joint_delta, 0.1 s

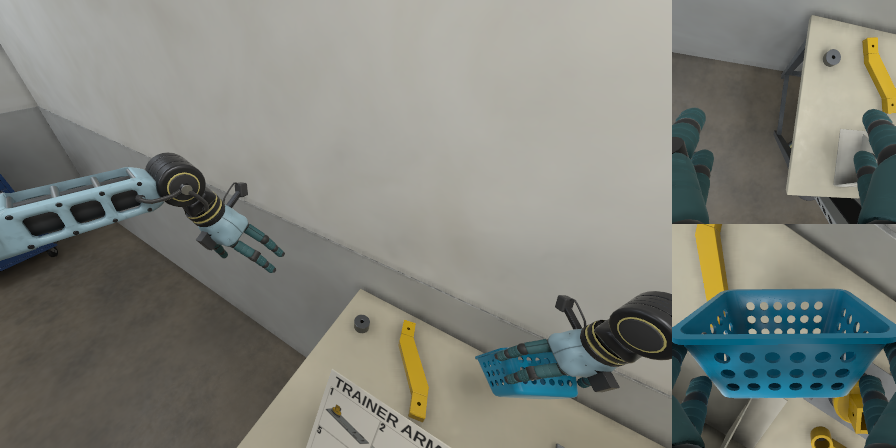R joints 96 72 -113 110 85 -60 117, 468 -296 257, 17 12 -98, 21 -97 -9, 112, tips 19 -76 124, 19 78 124, -19 69 129, -19 -68 129. L joints 110 70 -110 105 -83 65 -69, 526 297 376, 30 -22 -93, -25 -96 14, 112, tips 19 66 131, 19 -66 131, -19 -66 131, -19 66 131. Torso joints 927. Base. Head 12 38. Camera 141 28 791, 77 17 -61, 22 -98 1

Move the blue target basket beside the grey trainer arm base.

R499509499498504504488500t500512505i500481507m500473507r500525506 L503495501508495502514500 B494470487
